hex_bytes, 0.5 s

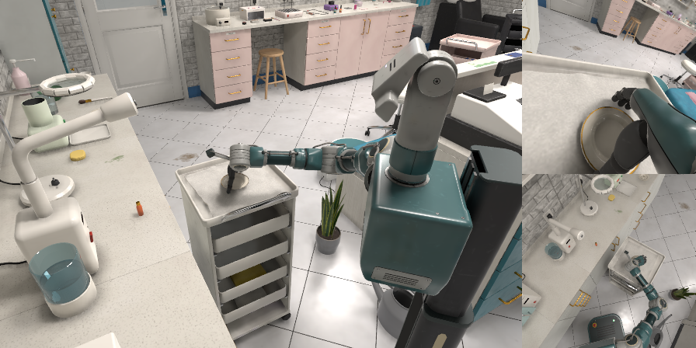R -125 783 1097, -22 97 8, 10 -5 99, 96, tips 15 -21 118, 21 114 119, 4 114 120, -13 115 117, -27 110 98. Camera 1610, -1 57 82, 100 1 0

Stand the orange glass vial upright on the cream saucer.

8418107128008008000007F57D37EB80182E7E37FF82A7E87FF8237EB7F58357D2
